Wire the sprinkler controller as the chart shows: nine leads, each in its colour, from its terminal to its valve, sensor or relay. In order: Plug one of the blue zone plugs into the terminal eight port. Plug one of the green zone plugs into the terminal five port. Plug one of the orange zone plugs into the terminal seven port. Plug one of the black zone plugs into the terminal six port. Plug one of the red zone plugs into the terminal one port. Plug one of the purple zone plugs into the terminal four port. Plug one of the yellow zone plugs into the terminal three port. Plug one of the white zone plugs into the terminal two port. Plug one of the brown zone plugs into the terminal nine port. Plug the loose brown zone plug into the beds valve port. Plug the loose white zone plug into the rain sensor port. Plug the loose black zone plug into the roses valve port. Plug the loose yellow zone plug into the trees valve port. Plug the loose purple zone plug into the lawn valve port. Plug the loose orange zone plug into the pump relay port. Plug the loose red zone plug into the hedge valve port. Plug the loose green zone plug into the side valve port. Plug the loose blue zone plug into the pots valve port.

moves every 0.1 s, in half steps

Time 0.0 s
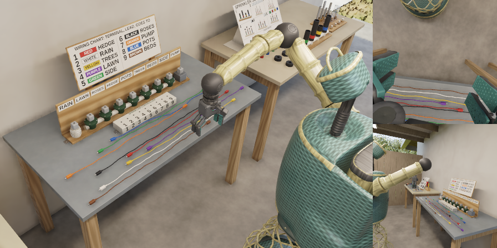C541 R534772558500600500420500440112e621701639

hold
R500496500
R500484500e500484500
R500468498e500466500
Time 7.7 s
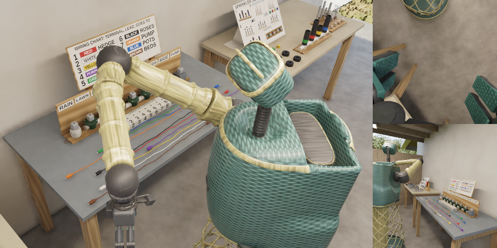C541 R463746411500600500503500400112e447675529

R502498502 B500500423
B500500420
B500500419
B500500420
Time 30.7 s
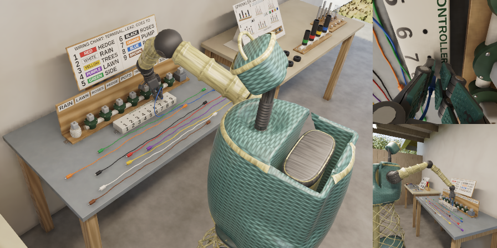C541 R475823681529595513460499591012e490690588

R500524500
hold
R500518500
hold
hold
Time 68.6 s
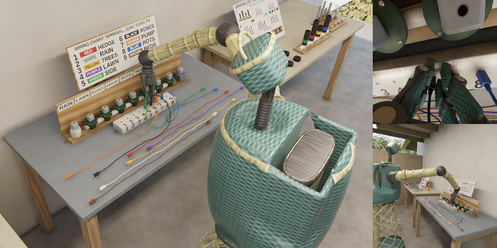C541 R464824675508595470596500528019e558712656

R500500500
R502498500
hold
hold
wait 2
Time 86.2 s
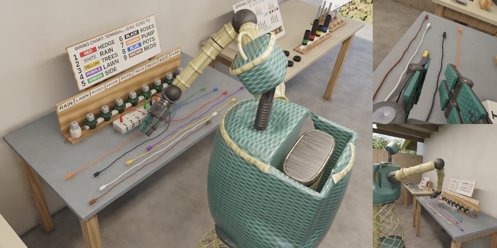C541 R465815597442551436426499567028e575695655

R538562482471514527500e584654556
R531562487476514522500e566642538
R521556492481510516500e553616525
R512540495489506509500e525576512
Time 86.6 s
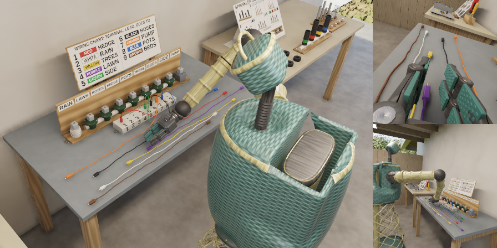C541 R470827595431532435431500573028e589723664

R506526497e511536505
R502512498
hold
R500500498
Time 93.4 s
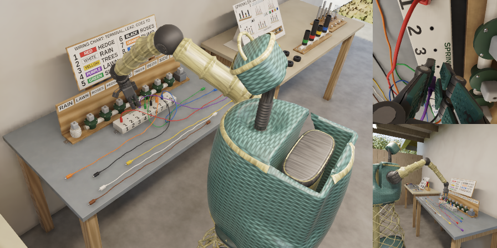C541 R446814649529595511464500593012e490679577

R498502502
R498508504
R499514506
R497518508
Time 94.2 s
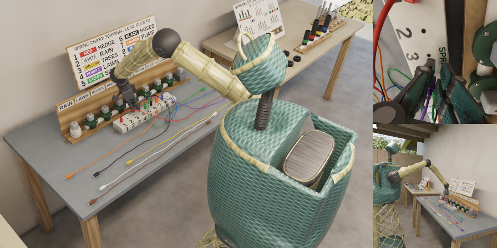C541 R445821651529595511464500593012e488684579

R502518500
R502520500
R500522500
R500524500
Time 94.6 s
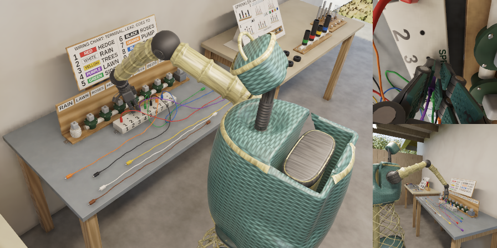C541 R445824651530595512464500593012e487687579

R500524500
R500516500
hold
hold
R500512500
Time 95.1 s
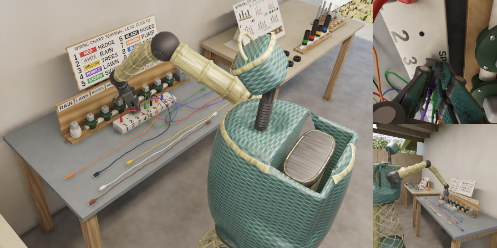C541 R445824651530594512464499593012e487688579

R500506500
R500502500
R500500500498500502510
hold
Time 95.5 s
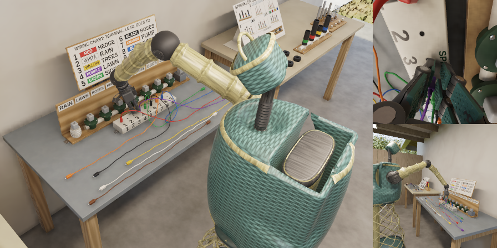C541 R445824651530595512464500593016e487687579

hold
R500498500
hold
R502498500
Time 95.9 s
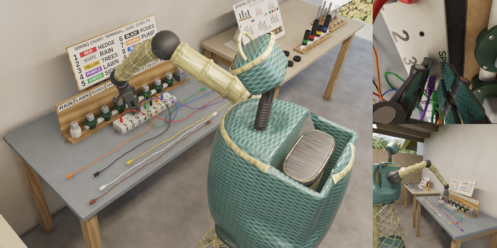C541 R445824651529595511464500593022e487687580

hold
hold
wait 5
R496490498
R491476495
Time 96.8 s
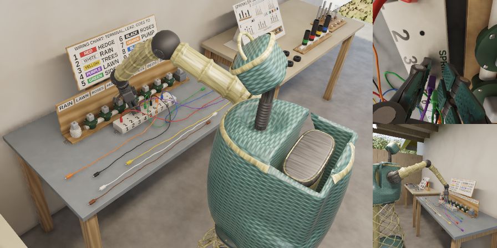C541 R445823651529595511464500593022e487686580

R483452492500500502500
R477434486498498502500
R472422483497494506500e525446493
R474420477493490513500e536434498
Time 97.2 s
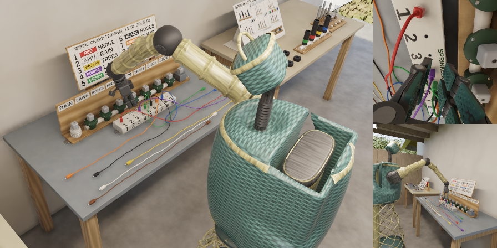C541 R440811648526596511462500592022e490678577

R479426470490486521500e549424503
R483436455488482525500e559422510
R490450445485482528500
R496462436483482528503
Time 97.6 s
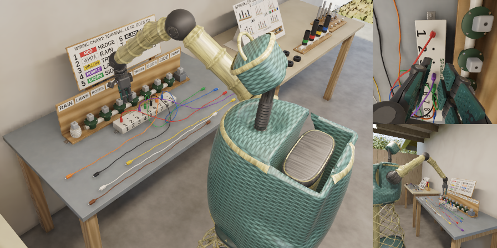C541 R436797639508600505451500587022e503662578

R501476432481482528500
R507488425479482528500
R510498423479484528500
R512504420477484528500
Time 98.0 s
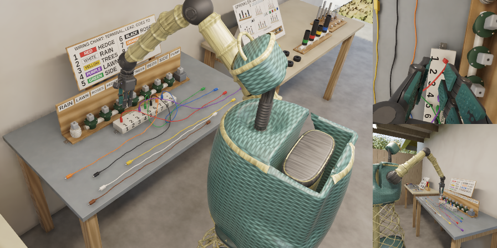C541 R437794624488599491440499580025e518651588

R514510422475486529500
R515516424475488529500
R515522424473490527500
R515526424473490527500
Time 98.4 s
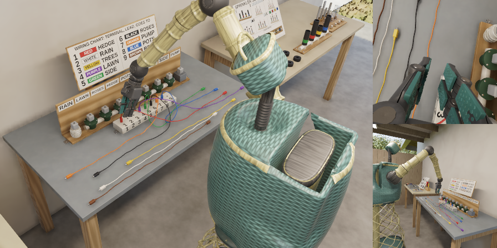C541 R440796607470591473433500574025e535653609

R517530426473490529500
R517532428471492529500
R517536432471494527500
R516540434471494527503
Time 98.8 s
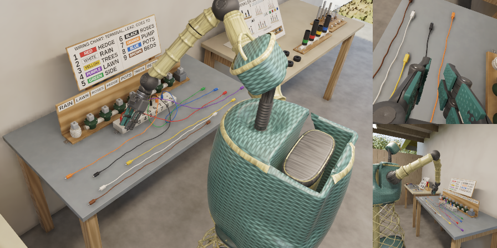C541 R443803591455577454428500570025e550671635

R514542436470496525503
R515542444472498525500e562660594
R513540452474498523500e556654575
R510540457476500520500e550652559
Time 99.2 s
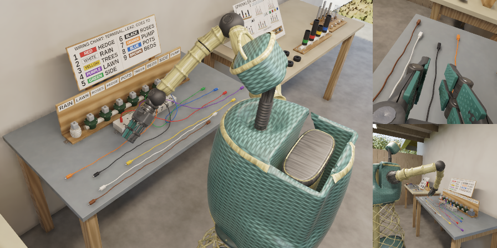C541 R446811579445558440427500568028e562702654

R508542461478500520500e547652546
R509544465480500518500e546646536
R509546471480502516500e545642526
R507546473481502516500
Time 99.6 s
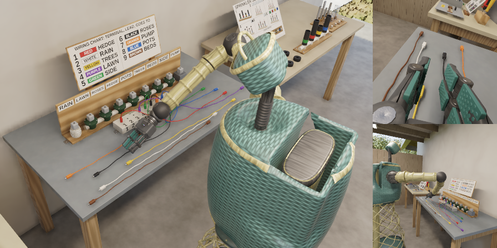C541 R447819572438541433427500568028e570731662

R506548479485502514500
R504544483489502511500
R503534490
R502522496
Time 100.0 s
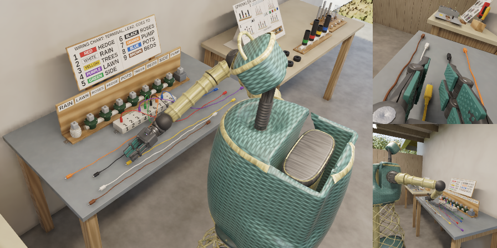C541 R448828568435531431427500569028e575751662

hold
hold
hold
R502504500
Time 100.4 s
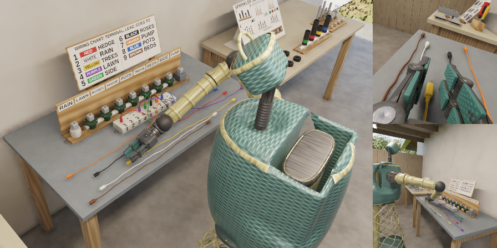C541 R448829568435531431427500569028e575752662

R502506500
R502510502
R500512502
R500514500
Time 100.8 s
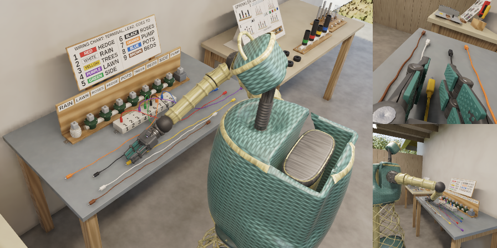C541 R448831569435531431427500569028e575754662

R500514500
R500512500
R502508500500502500500
hold
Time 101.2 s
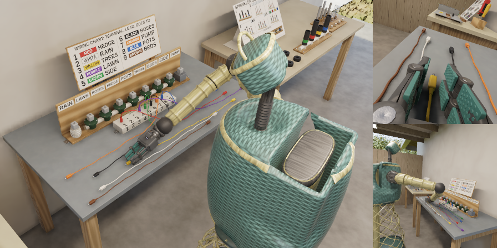C541 R449834569434531431428500569028e575756662

R500500500
hold
R500500500500500500472
hold
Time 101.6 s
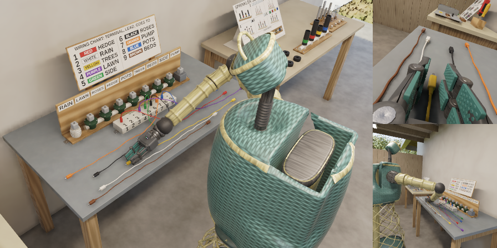C541 R448833569434531431428500569027e576756662

hold
hold
hold
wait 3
R500492500
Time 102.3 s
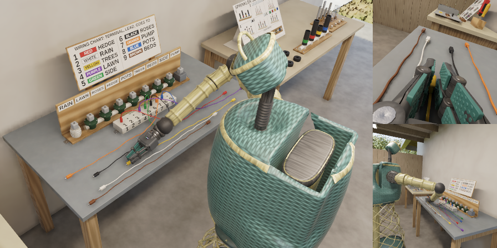C541 R449833569434531431428500569012e576756662

R500482502504500498500
R501466506509502491500
R501454510513504487500
R501452514515506484500
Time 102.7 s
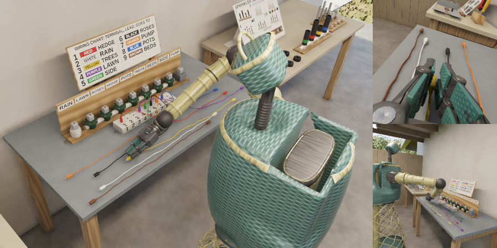C541 R449826571435539435430500571012e574745663

R502454518516506482500
R500456520516506482500
R498458524518506482500e463364476
R499460528518506480500e460360466
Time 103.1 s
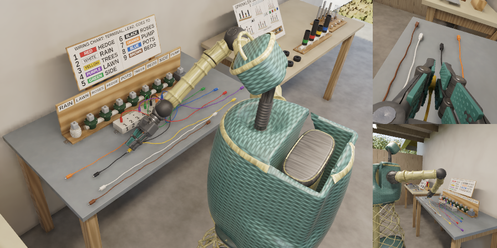C541 R449817576437554444433500575012e569719660

R499460528516506480500e455354454
R497462532518506478500e448346439
R496462541520508478500e444340421
R497460547522508476500e440336403
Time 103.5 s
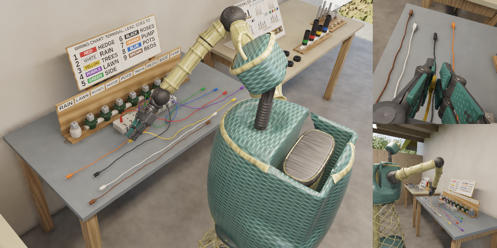C541 R449809582443567453437500577012e560689649

R495460555523510472500e432336380
R492460565525510467500e426344363
R491462569525510467500e423366355
R491466573525510467500e419390351
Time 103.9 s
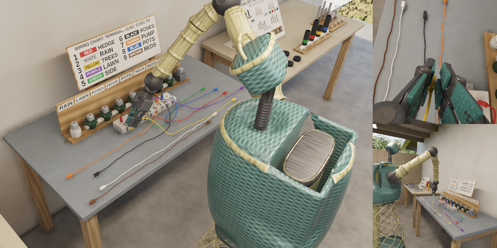C541 R448801596456584469442500582012e547659624

R491474575523512466500
R487480576523512466500
R483488576523510466500
R485496576521510466500
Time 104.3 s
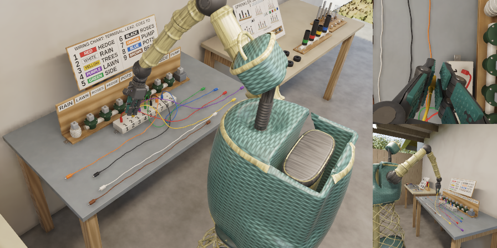C541 R445796614479597487450501586012e529646595

R485504576521510466500
R483514576521510466500
R483526570521510464500
R482534564519510464500e402578443
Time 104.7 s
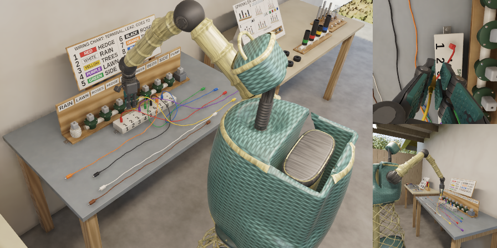C541 R443799628500600499456501590012e508654577

R481544556517510466500e410590461
R483552550515510468500e424594483
R485554536513506473500e444584504
R488548523510504479500e466566518
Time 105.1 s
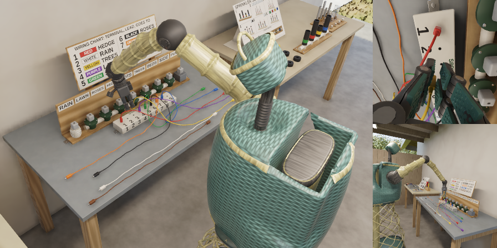C541 R439808639524597509462501593012e493673574

R495536513507504489500e482542518
R501522506504502496500e494520517
R500510502
hold
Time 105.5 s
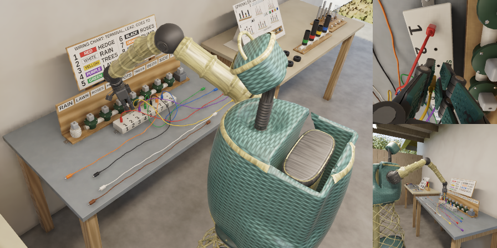C541 R439814641529595511464500593012e491678577

hold
hold
R500502502
R500506504
R499512506
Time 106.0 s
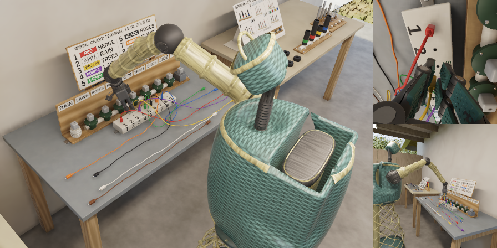C541 R439815642529595511464500593012e490679578

R497518508
R497520508
R497522506
R498520502
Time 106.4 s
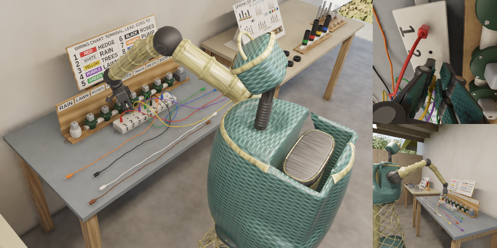C541 R438819644529595511464500593012e489683580

R500520500
R500518500
R500518500
R500520498
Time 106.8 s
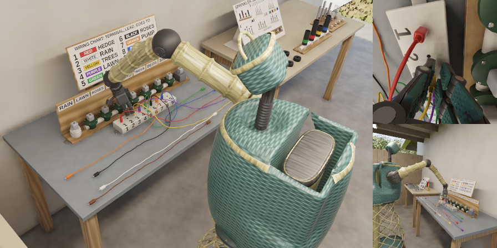C541 R438822644529595511464500593012e488686580

R500522498
R500522498
R500518498
R500516498
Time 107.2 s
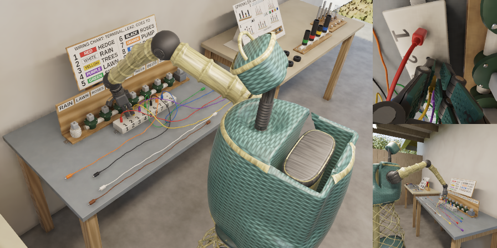C541 R438824644530595512464500593012e487687580

hold
hold
R500512498
R500506498
R500504498
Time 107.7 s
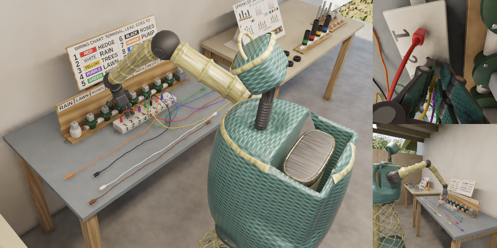C541 R438824644530595512464500593012e487687580

R500502498498500502510
hold
hold
R500498502
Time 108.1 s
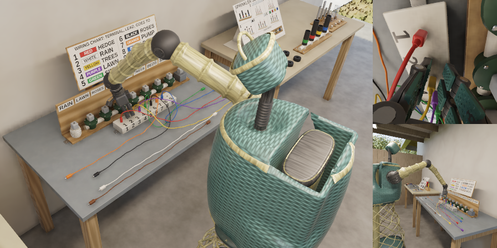C541 R438824643529595511464500593022e487686580

hold
hold
hold
R498488498
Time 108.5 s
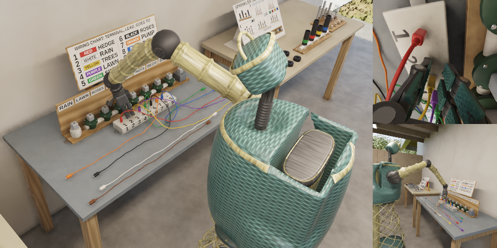C541 R438824644529595511464500593022e488686580

R491474495
R483452492500498500500e511474493
R479434490498494502500
R481418492497484506500
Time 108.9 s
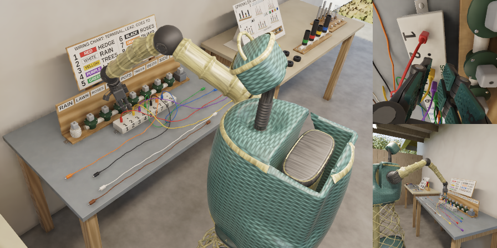C541 R434812642527596512461500592022e490681579

R491416491495472511500
R512424495491460515500
R532436501486448518500
R553452507482442518500e610416579
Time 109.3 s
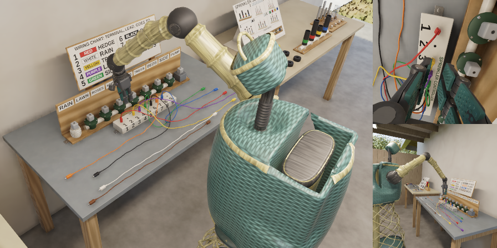C541 R438797641512599511433500574022e503663582

R565466510480440518500
R571480509478442516500
R575488509475442515503
R577494510475442511500e622496612
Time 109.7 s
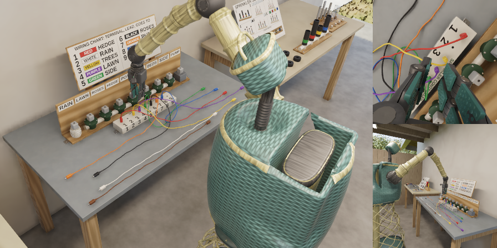C541 R453793643498600497408499538025e529652604

R580498512473440507500
R584502512472440503500
R584506512472440501500
R584508512472440499500
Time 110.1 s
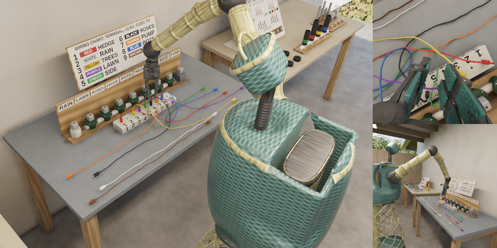C541 R471793646501597477400500494025e553657625

R584510514471440495500
R584514512473440491500e550554561
R582516512475440486500e533552549
R582516512474440484500
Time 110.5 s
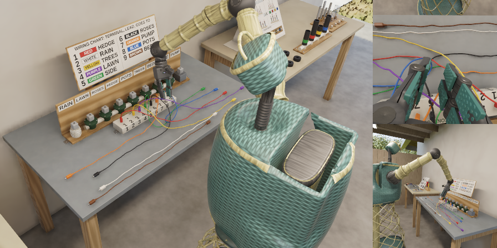C541 R489796648520591463413500451025e566667639

R582516514476440482500
R582518512480438480500
R582520512482438478500
R582522514485440473500e472520505
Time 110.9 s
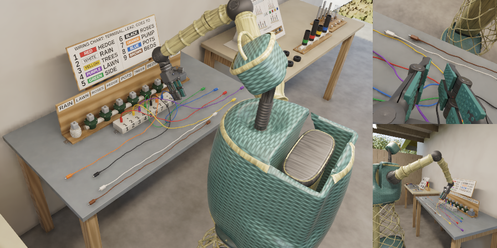C541 R506800651548581466443499418025e565674642

R582524514487440473500e468518501
R578526514491438473500e461510492
R578526514493438471503e456504486
R578526514497438470503e454502484
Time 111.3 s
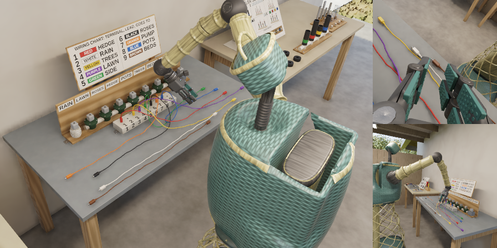C541 R523805654573567488485499401028e559676642

R576528517501438470500e452500483
R574532517503438470500e446502479
R572536517505438471500e439504476
R570538515509438473500e433510473
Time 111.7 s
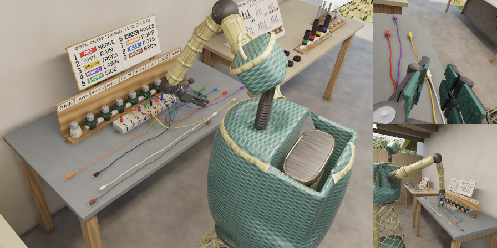C541 R537812658582553520525499403028e549677638

R566540514514440475500e425520471
R560546512514444477500e421534476
R552550513514448480500e419546478
R539548508513460487500e432552485
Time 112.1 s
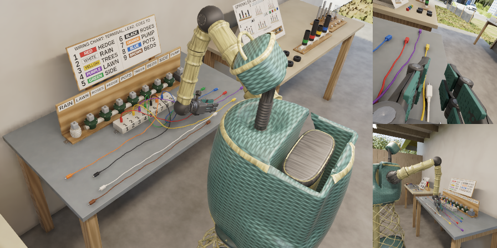C541 R551823661572535560565500424028e534683633

R524542504509472491500e447554491
R512530503506484495500e468538497
R502520502e484524500
R500508500
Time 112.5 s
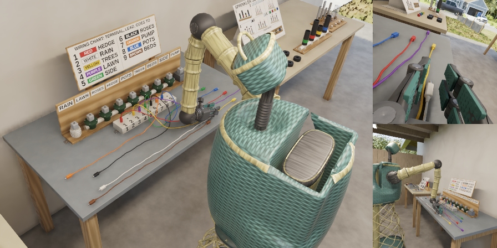C541 R553829661566531568572500430028e526691632

hold
hold
hold
R500502498
